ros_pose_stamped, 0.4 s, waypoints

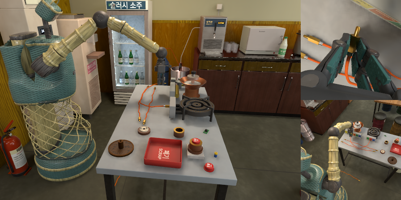R 907 -155 896, 0 0 -100, 0 -100 0, 15. Camera 749 -1650 1448, 5 90 -43, 100 -5 0
pose: {position: {x: 0.9070, y: -0.1548, z: 0.8961}, orientation: {x: -1.000, y: 0.001, z: -0.002, w: 0.001}}
gripper: {position: 0.0149}

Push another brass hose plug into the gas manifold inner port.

pose: {position: {x: 0.9082, y: -0.1843, z: 0.8664}, orientation: {x: -0.997, y: 0.081, z: 0.001, w: -0.002}}
gripper: {position: 0.0003}
